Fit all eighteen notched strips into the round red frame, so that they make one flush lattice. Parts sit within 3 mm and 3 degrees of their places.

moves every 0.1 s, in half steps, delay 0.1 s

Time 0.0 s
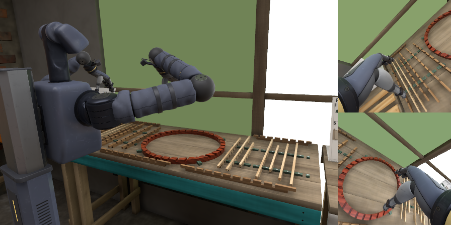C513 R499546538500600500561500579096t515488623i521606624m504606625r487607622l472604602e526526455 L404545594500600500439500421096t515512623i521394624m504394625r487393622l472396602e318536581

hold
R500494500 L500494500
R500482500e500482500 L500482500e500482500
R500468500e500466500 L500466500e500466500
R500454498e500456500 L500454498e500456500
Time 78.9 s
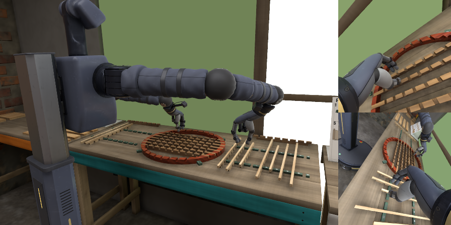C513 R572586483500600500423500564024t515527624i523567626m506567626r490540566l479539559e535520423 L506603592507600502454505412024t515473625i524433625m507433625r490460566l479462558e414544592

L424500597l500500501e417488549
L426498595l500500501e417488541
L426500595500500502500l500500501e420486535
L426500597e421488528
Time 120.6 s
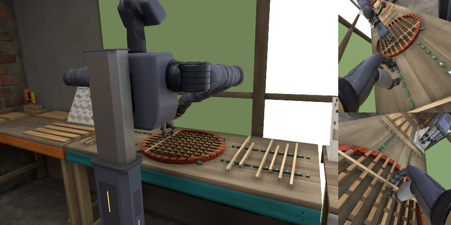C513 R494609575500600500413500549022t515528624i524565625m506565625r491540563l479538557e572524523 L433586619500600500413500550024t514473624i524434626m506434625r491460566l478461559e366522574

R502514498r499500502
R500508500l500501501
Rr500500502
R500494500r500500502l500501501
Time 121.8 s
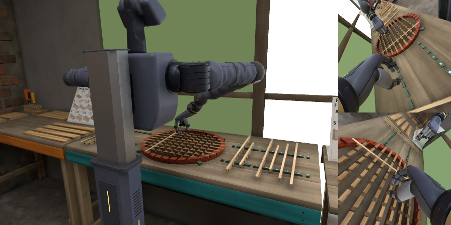C513 R523603560500600501413500549022t515528624i524565625m506565625r490540566l478539560e592520501 L433586619500600500413500550024t514473624i524434626m506434625r491460566l478461559e366522574

R610500442e552506391
R610500442e540502395
R610502440e532506392
R612502442e522510395
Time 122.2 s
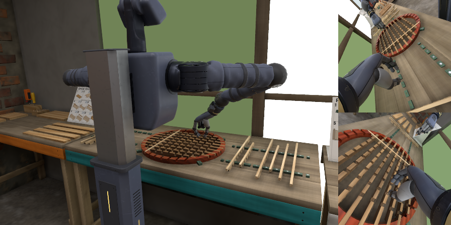C513 R548602547500600501413500549022t515528624i524565625m506565625r490540566l478539560e601521476 L433586619500600500413500550024t514473624i524434626m506434625r491460566l478461559e366522574

R613500444e514502405
R612500442e507500412
R611500444e502498421
R603504447
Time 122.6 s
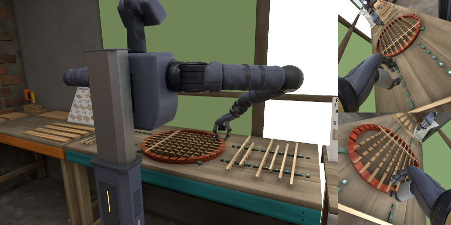C513 R570602536500600501413500549022t515528624i524565625m506565625r490540566l478539560e603522456 L433586619500600500413500550024t514473624i524434626m506434625r491460566l478461559e366522574

R592508453
R562520468
R530530485
R509524495
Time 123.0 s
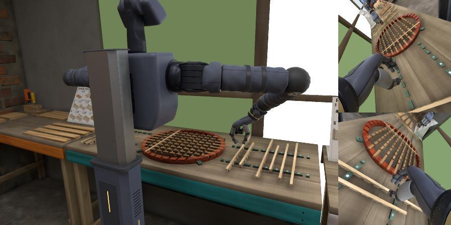C513 R584607529500600500413500549022t515528624i524565625m506565625r490540566l478539560e603524450 L433586619500600500413500550024t514473624i524434626m506434625r491460566l478461559e366522574

hold
hold
hold
R500500500
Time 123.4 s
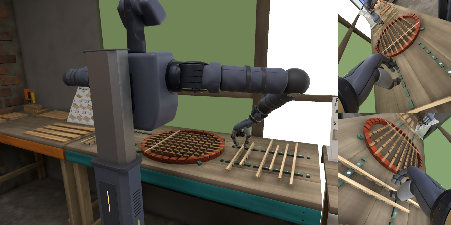C513 R584608529500600500413500549022t515528624i524565625m506565625r490540566l478539560e603524450 L433586619500600500413500550024t514473624i524434626m506434625r491460566l478461559e366522574

R500502502t500504500i500497500m500497500
R500514500t500505500i500496500m500496500
R500524500t500505500i500496500
R500524500t500505500i500496500m500496500
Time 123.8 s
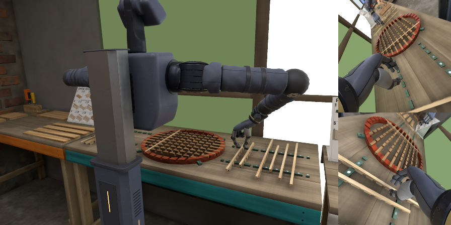C513 R584610529500600500413500549014t515532624i524562625m506562625r490540566l478539560e603525451 L433586619500600500413500550024t514473624i524434626m506434625r491460566l478461559e366522574

R500520500t500504500i500496500m500496500
R500510500t500504500i500496500m500496500
Rt500505500i500496500m500496500
Rt500500499i500495500m500496500
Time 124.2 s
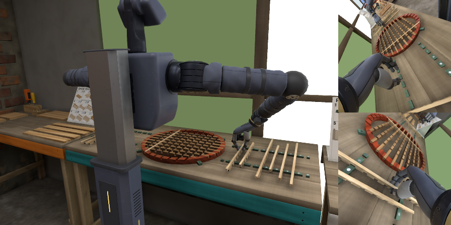C513 R584613529500600500413500549006t515536625i524558626m506558625r490540566l478539560e603526452 L433586619500600500413500550024t514473624i524434626m506434625r491460566l478461559e366522574

Rt500504499i500499500m500499500
Rt501511496i499497498m500497498r500500498l501501498
Rt502518494i498495497m500495497r500500497
Rt502518493i498492497m499493496l501500497
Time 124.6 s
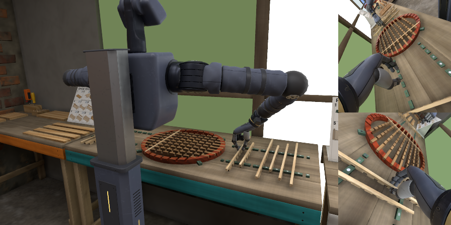C513 R584613529500600500413500549005t515538624i524557625m507557625r490540564l479540558e603526452 L433586619500600500413500550024t514473624i524434626m506434625r491460566l478461559e366522574

Rt502516494r500500497l501500497
Rm499492496l501499498
Rl501499498
hold
hold
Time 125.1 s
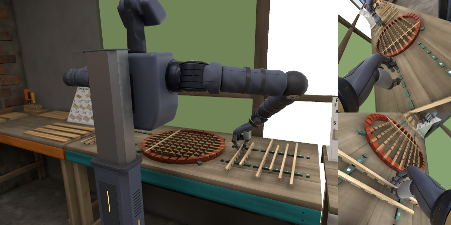C513 R584613529500600500413500549004t515538624i523557625m506557625r490540561l480538555e603526452 L433586619500600500413500550024t514473624i524434626m506434625r491460566l478461559e366522574

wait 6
R500474500
R496448501e501474484
R474434512
R445436527
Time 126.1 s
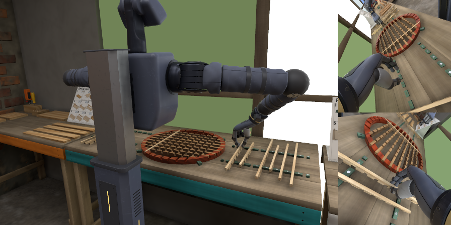C513 R581604530500600500413500549004t515538624i523557625m506557625r490540561l480538555e603522450 L433586619500600500413500550024t514473624i524434626m506434625r491460566l478461559e366523574

R421460541
R403488552498500500500
R393498555e502494575
R393500555e497490585
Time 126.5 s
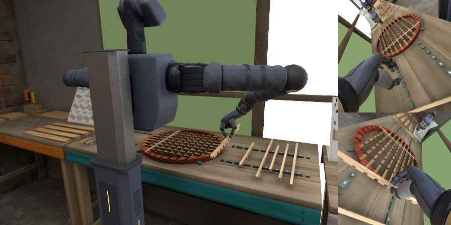C513 R561599540500600499413501549004t515538624i523557625m506557625r490540561l480538555e603521461 L433586619500600500413500550024t514473624i524434626m506434625r491460566l478461559e366522574

R393500555500500502500e492492590
R393500553e485494596
R393498553
R393500553
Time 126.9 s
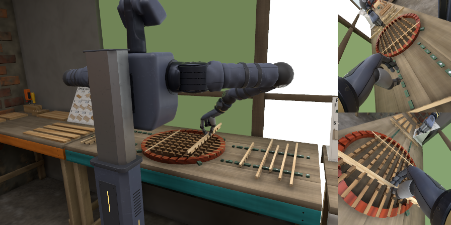C513 R540599551500600499413500549004t515538624i523557625m506557625r490540561l480538555e600519483 L433586619500600500413500550024t514473624i524434626m506434625r491460566l478461559e366522574

R393500553e459490603
R395498553500502502500e450488605
R402502550
R416508544500500500500
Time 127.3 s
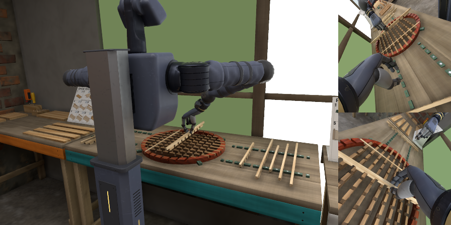C513 R517599563499600498413500549004t515538624i523557625m506557625r490540561l480538555e589517505 L433586619500600500413500550024t514473624i524434626m506434625r491460566l478461559e366522574

R449524526
R479534509
R496524501
R502508500
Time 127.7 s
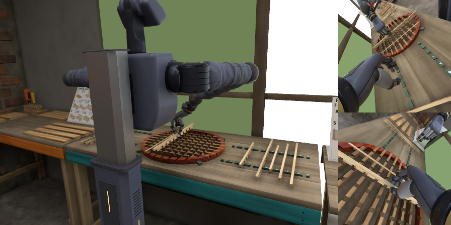C513 R507604567500600498413501549004t515538624i523557625m506557625r490540561l480538555e583521512 L433586619500600500413500550024t514473624i524434626m506434625r491460566l478461559e366522574

hold
hold
hold
R502502500498500502500
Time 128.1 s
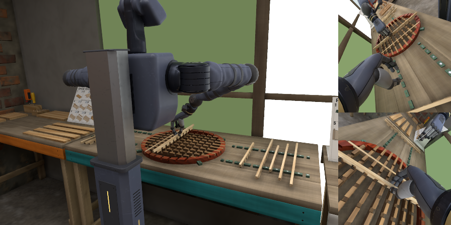C513 R507605568499600499413500549004t515538624i523557625m506557625r490540561l480538555e584521512 L433586619500600500413500550024t514473624i524434626m506434625r491460566l478461559e366522574

R502504500498498502500
R502506500498498502500
R502506500498498500500
R500508500498498500500
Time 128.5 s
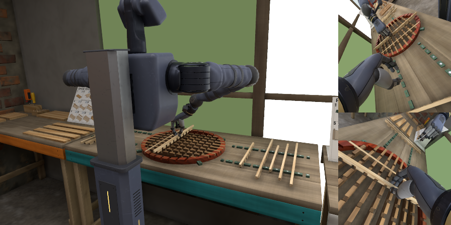C513 R507606568498600497413500548004t515538624i523557625m506557625r490540561l480538555e584524512 L433586619500600500413500550024t514473624i524434626m506434625r491460566l478461559e366522574

R500510500
R500512500
R500510500e495504505
R500510500e495502505
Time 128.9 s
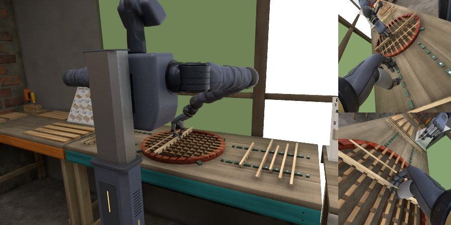C513 R507608568498600496412500548004t515538624i523557625m506557625r490540561l480538555e583525512 L433586619500600500413500550024t514473624i524434626m506434625r491460566l478461559e366522574

R500510500e495504505
R500512498
R500510498
hold
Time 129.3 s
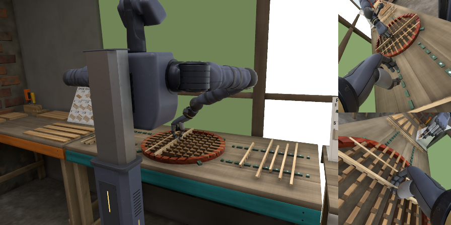C513 R507611567498600497412500548004t515538624i523557625m506557625r490540561l480538555e583526512 L433586619500600500413500550024t514473624i524434626m506434625r491460566l478461559e366522574

R500502500
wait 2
Rt502512496i499494498m500494498l500499500
R500498500t500504499i500498499m500498499l500499500
Rt500499500i500501500m500501500l500501500
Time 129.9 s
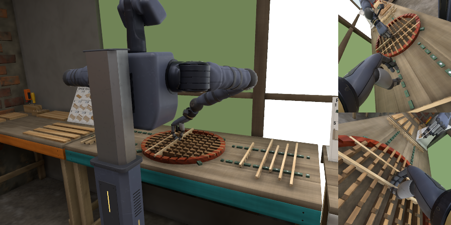C513 R507611567498600497412500548004t515538624i523557625m506557625r490540561l479538555e583526512 L433586619500600500413500550024t514473624i524434626m506434625r491460566l478461559e366522574

R502496500t500498500i500502500m500502500l500501500
R502490500504502497500t500497500i500503500m500503500
R502484498507504495500t500496500i500504500m500504500
R509484493506504497500t500494500i500506500m500506500r500500502l500500502
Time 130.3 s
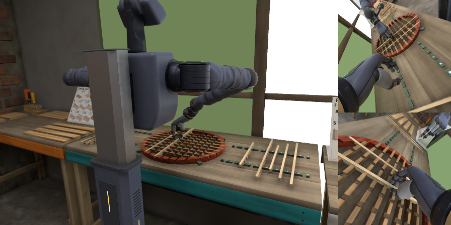C513 R508609568500600499413500549011t515534624i523561625m506561625r490540561l479539555e583523513 L433586619500600500413500550024t514473624i524434626m506434625r491460566l478461559e366522574

R516490487t500495500l500500503
R517500491t500496500r500500502
R511510494r500500502l500500503
R506514497r500500502
